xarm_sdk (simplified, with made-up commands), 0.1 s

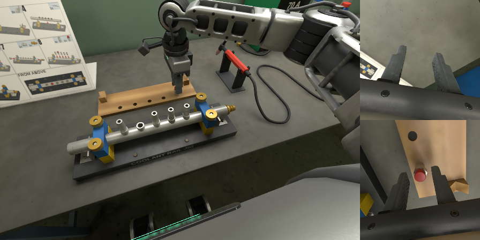R 484 -128 54, 0 0 -100, 100 0 0, 35. L 361 331 217, 8 6 -99, -57 82 1, 41. Base. Head -17 54. Camera 110 -22 385, 57 -18 -80, -30 -95 0
right.set_servo_cartesian([483.5, -127.6, 53.6, -179.8, 0.3, 90.2])
right.set_gripper_position(267)
left.set_servo_cartesian([361.2, 330.8, 217.5, 179.7, 5.8, -145.6])
left.set_gripper_position(316)
base.move(0.0, 0.0, 0.0)
head.move(-17.4, 53.5)

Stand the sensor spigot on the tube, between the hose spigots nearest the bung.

right.set_servo_cartesian([484.1, -127.8, 39.1, -179.8, 0.2, 90.2])
base.move(0.0, 0.1, 0.0)
head.move(-17.5, 53.5)
